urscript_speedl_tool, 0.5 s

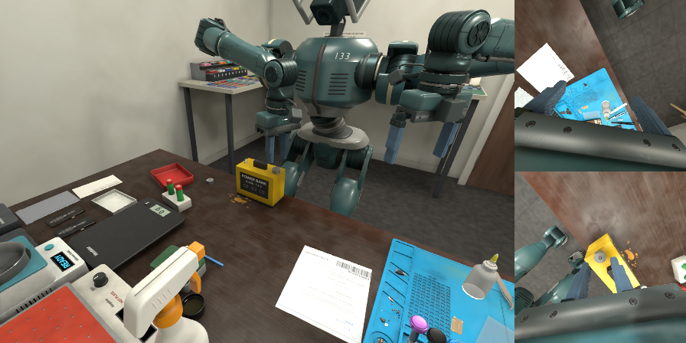R 54 284 605, -1 100 1, -84 0 -55, 34. L 316 205 449, -1 100 0, 97 1 26, 110. Base. Camera 436, 0 48 88, 100 0 0

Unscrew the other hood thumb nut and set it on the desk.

speedl(in_tool([0.000, -0.004, 0.036, 0.00, 0.00, 0.00]), a=5) # right
rq_move(175) # right
speedl(in_tool([0.000, 0.000, 0.000, 0.00, 0.00, 0.00]), a=5) # left
rq_move(0) # left
set_base([0.000, 0.000, 0.000])
